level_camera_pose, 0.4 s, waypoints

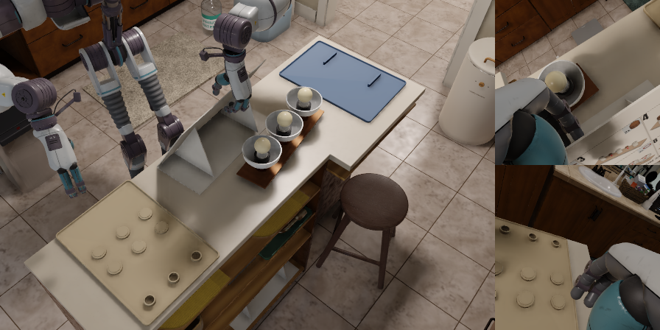R -483 1059 812, 0 100 1, 37 1 -93, 63, tips 21 16 153, 34 99 155, 9 100 155. L -76 1026 1099, -44 83 34, -65 -55 52, 40, tips 21 -28 153, 30 -88 155, 5 -88 154. Camera 1267, 0 78 63, 100 0 0
R379765453500600501537501407063t500500500i500500500m500500500 L481757525456583534435445552040t500500500i500500500m500500500

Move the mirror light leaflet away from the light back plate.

R379765453501600501538501408064m500501499 L485750522456583534435445552058t500510500i500490500m500490500
